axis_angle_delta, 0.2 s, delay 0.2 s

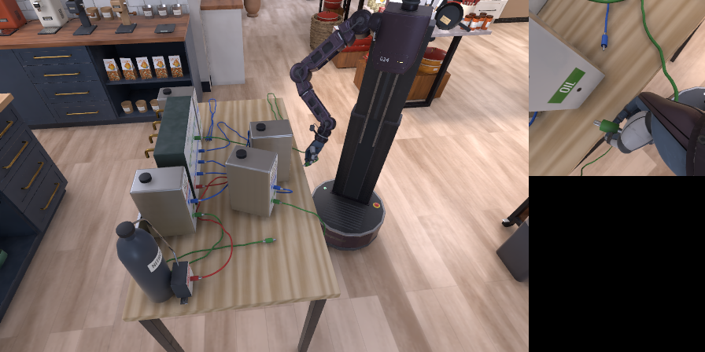R 426 -207 911, 86 21 -47, -28 -58 -77, 5, tips 14 28 104, 13 53 105, 5 38 52, -8 36 47, -18 35 43. Base. Camera 1402 40 1830, -63 -31 -71, -44 90 0

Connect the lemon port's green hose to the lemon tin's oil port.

position: 1.8 -2.9 0.1; rotation: 0.41 0.02 -0.91 22.4; gripper: 0.0; thumb: 0.0 1.2 -0.4; index: 0.2 -1.2 -0.4; middle: 0.0 0.0 0.0; ring: 0.0 0.0 0.0; little: 0.0 0.0 0.0
base: 0.0 0.0 0.0
